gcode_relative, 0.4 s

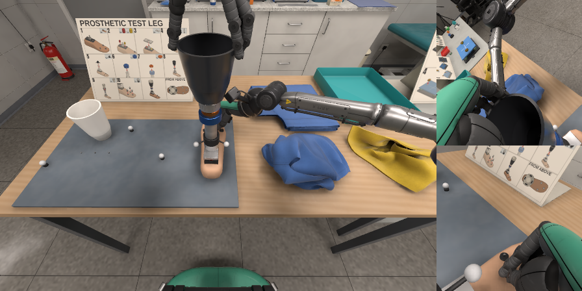R 543 17 860, -22 42 -88, 87 49 2, 0, tips 9 51 121, 18 48 125, 6 44 74, -10 41 66, -22 39 59. L 450 18 1151, 0 0 -100, 23 97 0, 96, tips 16 11 123, 21 -101 125, 4 -100 126, -13 -96 121, -28 -96 107. Base. Head 0 42. Camera 145 0 1267, 64 0 -77, 0 -100 0

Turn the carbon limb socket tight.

T1 G91 G1 X-0.5 Y-0.7 Z0.9
T2 G91 G1 X-0.5 Y-0.9 Z0.3 A0.2 B-0.4 C25.9 S96.0
T2 M100 (thumb) 0.1 4.3 -1.3
T2 M100 (index) 0.1 -4.7 -1.3
T2 M100 (middle) 0.0 -4.0 0.0
T2 M100 (ring) 0.0 -4.0 0.0
T2 M100 (little) -0.1 -4.5 -0.8
